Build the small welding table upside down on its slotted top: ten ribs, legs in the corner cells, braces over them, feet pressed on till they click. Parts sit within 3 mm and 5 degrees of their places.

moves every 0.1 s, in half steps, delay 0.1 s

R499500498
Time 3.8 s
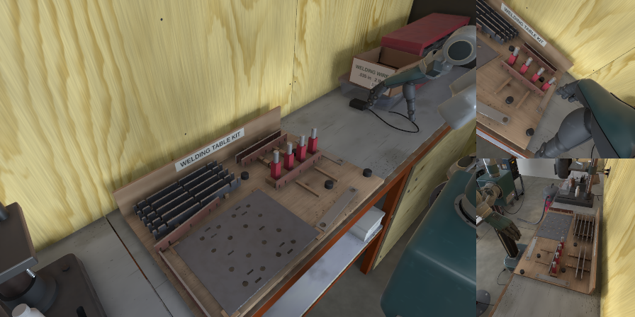C538 R603605434499600500430499572096t515488623i521606624m504606625r487607622l472604602e680557360

hold
Ri501500500r500489501l500498501
Ri502500500m501500500r500458494l502476507
Rm502500500r502437467l506446496
Rm502500500r503452448l507440467
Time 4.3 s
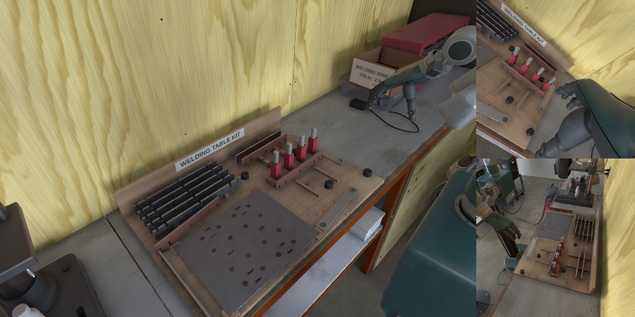C538 R603605434499600500430499572096t515488623i523605624m505606625r487574619l473587608e680557360

Ri501500500l505464455
Rl501491467
Rl500501485
Rr500500498l500501496
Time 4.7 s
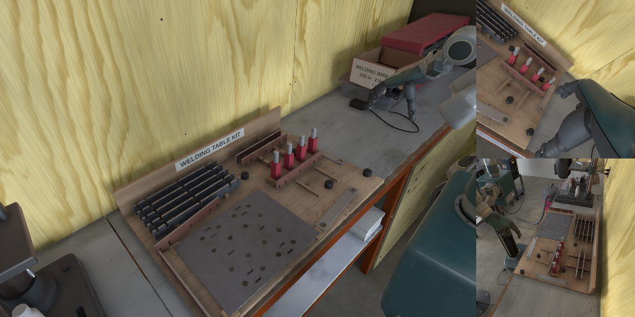C538 R603605434499600500430499572096t515488623i524605624m506606625r490540570l479538562e680557360

R496494498r500500496l500501497
R496482498r500501497e501484502
R499466498r500500498e501466502
R499452498r500500499e501456502
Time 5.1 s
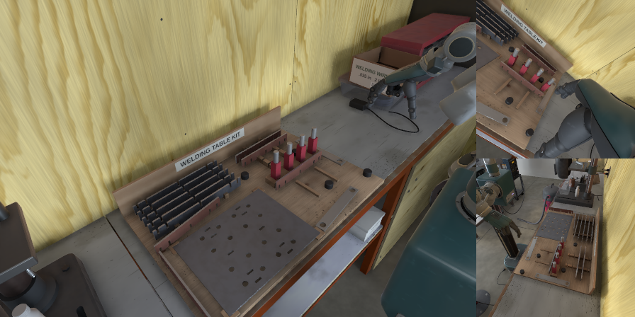C538 R603602434499600500430499572096t515488623i524605624m506606625r490540567l478539560e680556360

R499444498e501456502
R497446499e501456502
R497452499e501458502
R497456499e501460502
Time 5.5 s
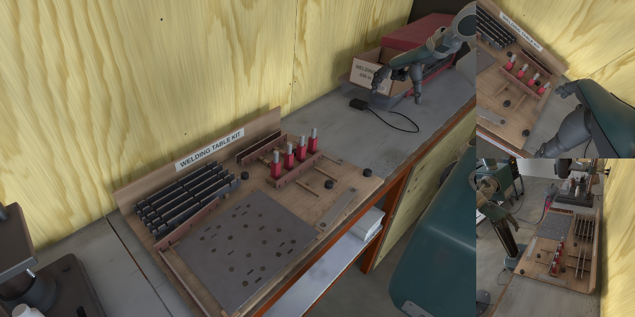C538 R603591434499600500430499572096t515488623i524605624m506606625r490540566l478539559e680546360

R498460497e500460500
R498470497e500462500
Re501478502
hold
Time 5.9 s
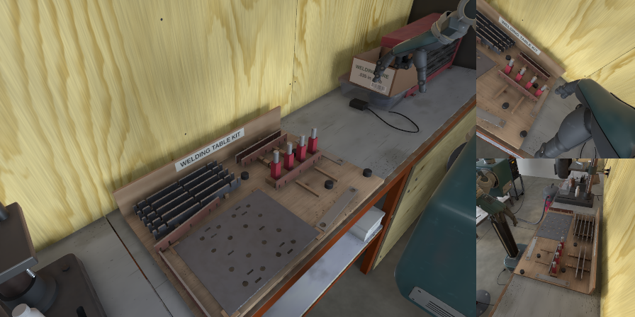C538 R603584434499600501430499572096t515488623i524605624m506606625r490540566l478539559e680536360

hold
hold
hold
B501501500
B508505500
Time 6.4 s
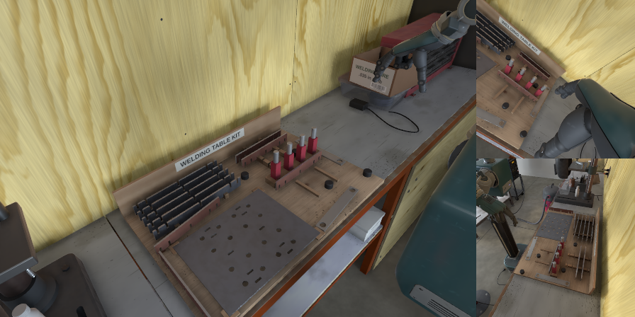C538 R603584434499600500430499572096t515488623i524605624m506606625r490540566l478539559e680536360

B521512500
B533519500
B538523500
B533520501
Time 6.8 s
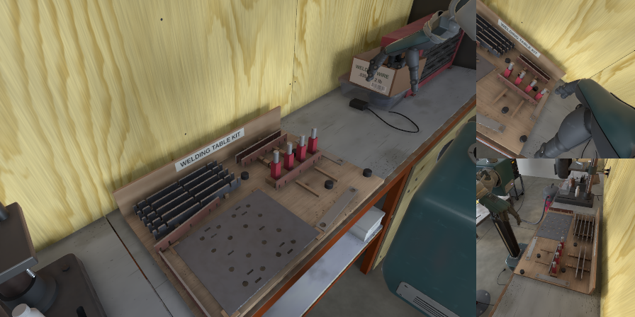C538 R596584435499600501431499572096t515488623i524605624m506606625r490540566l478539559e671535363

B521513501
hold
hold
hold
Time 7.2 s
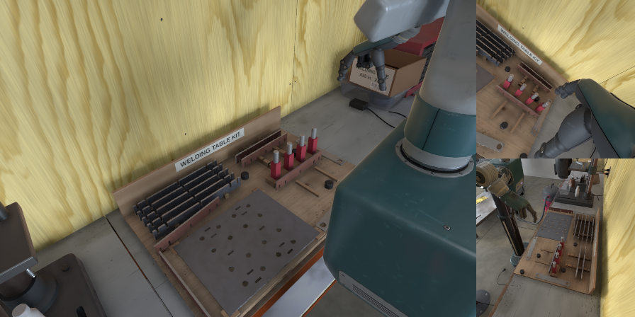C538 R581584440500600500430500572096t515488623i524605624m506606625r490540566l478539559e660536365

hold
hold
hold
hold
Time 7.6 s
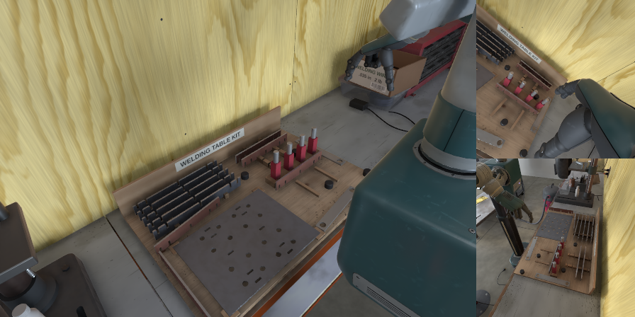C538 R584584439499600500430499572096t515488623i524605624m506606625r490540566l478539559e661535365

hold
hold
hold
Re505512504
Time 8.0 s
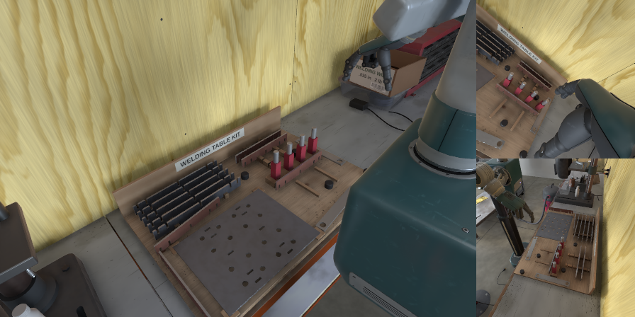C538 R584584439499600500430499572096t515488623i524605624m506606625r490540566l478539559e661536365

Re512534514
Re517552522
Re517556525
Re514554524
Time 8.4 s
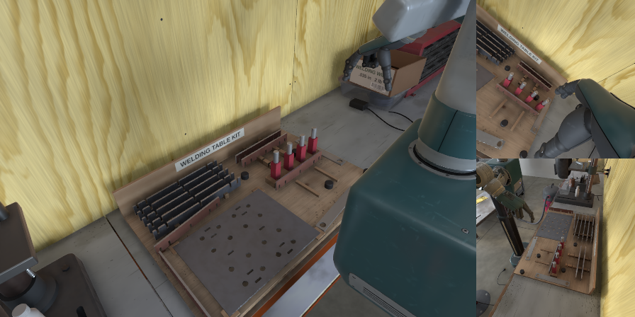C538 R584584439499600500430499572096t515488623i524605624m506606625r490540566l478539559e663541368

Re508540519
hold
hold
hold
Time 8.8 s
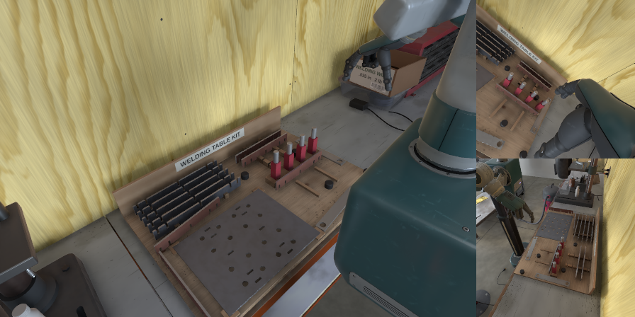C538 R584584439499600500430499572096t515488623i524605624m506606625r490540566l478539559e664549371

R475512495t500505501i500491501m500494500
R450526493501500502500t500511501i500486501m500489500
R434536491t500511501i500487500m500488500
R430538492504502502500t500512500i500489500m500488500
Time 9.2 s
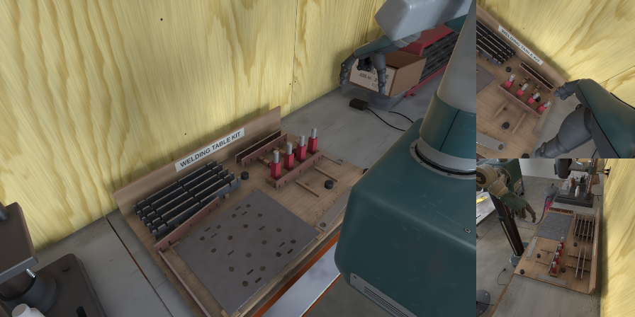C538 R579587438499600501430499572089t515494624i524596626m506600625r490540566l478539559e663549374

R418544489t500512500i500488500m500488500
R407548487504502502500t500512500i500488500m500488500
R403552488505502504500t500512500i500488500m500488500
R401554489t500511500i500488500m500488500
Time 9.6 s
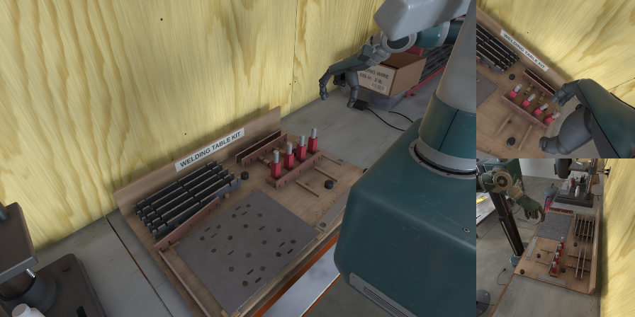C538 R562596436498600503431497572058t515509624i524580625m506584625r490540566l478539559e657551389

R402554486502500503500t500510500i500488500m500488500
R402552486503500505500t500510500i500488500m500488500
R401552484505502504500t500510500i500494500m500488500
R401552484505502504500t500510500i500495500m500494500e396618567
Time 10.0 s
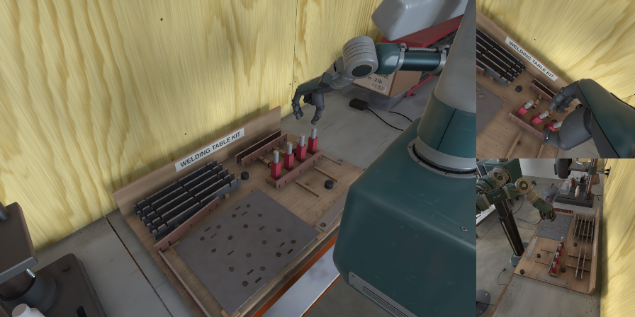C538 R541608434495600504432493573030t515522624i524565626m506569626r490540566l478539559e643572412

R401552484t500501500i500498500m500499500
R404550485504500502500t500504499i500496499m500497499r500500499
R405552484505502504500t500502500i500499500m500498500
R405554484505502504500t500503499i500499499m500499499
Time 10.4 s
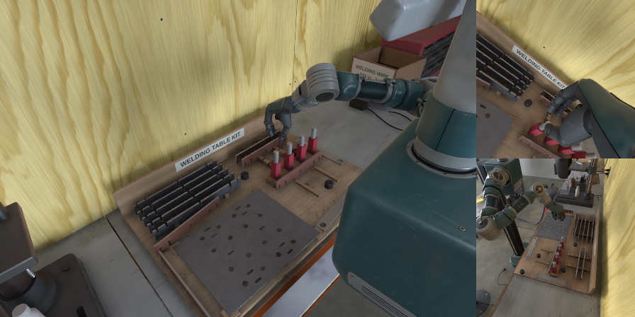C538 R520619431493600507433490573017t515529624i524560625m506562625r490540566l478539559e619596424

R405554484505500504500t501509498i499496499m500496499r500500498l501500498
R404552485505500504500t500501500i500501500m500499500r500500501l501500500
R404552485505502504500t500505499i500499500m500497499r500501500l501500500
R404552485t499498501i500503501m500502501r500500501l500500501e413538488
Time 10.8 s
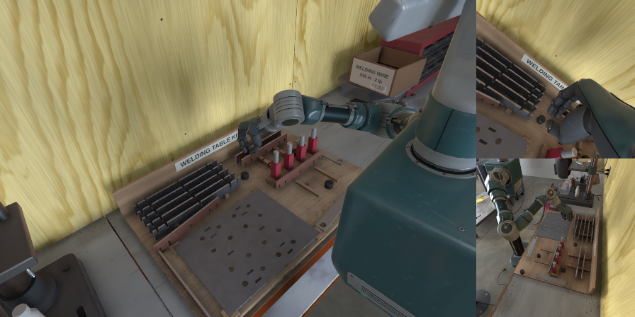C538 R496632428490599510434486574008t516535623i523558625m506559625r490540565l479539559e593613424

R405552486504502502500
R405550486505502504500
R406552485505500504500
R406552485503500505500
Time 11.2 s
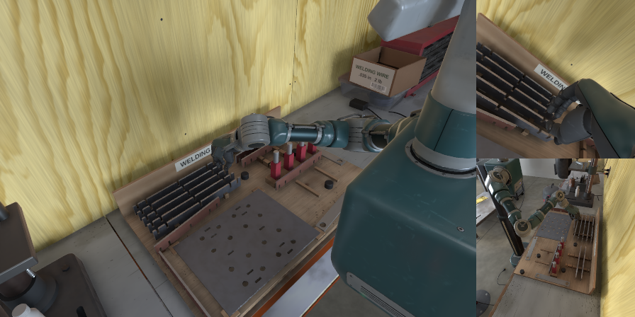C538 R478642426489599512435484574011t515534624i523560625m506560625r490540566l479539559e579618420

R407554487503502505500
R413554488503502505500e429514468
R437548492t500499500
R463540495502500503500
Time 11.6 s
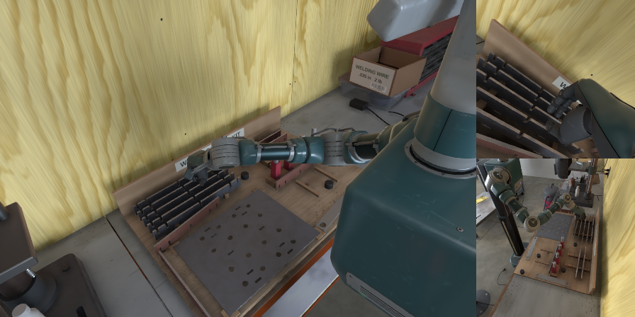C538 R458654423487598515436480574011t515534624i523560625m506560625r490540566l479539559e562623413

R486524497
hold
R502500499
hold
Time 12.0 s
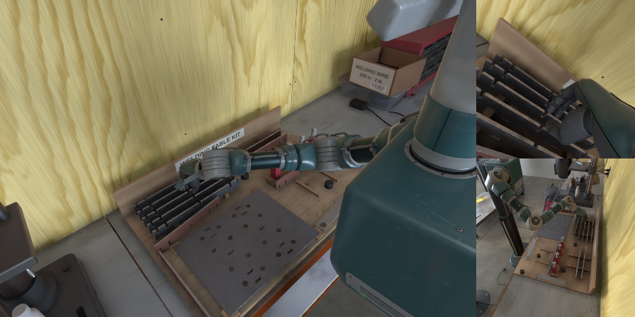C538 R453660423486598516436479574012t515533624i523560625m506560625r490540566l479539559e558624410

hold
hold
R499498496
hold
hold
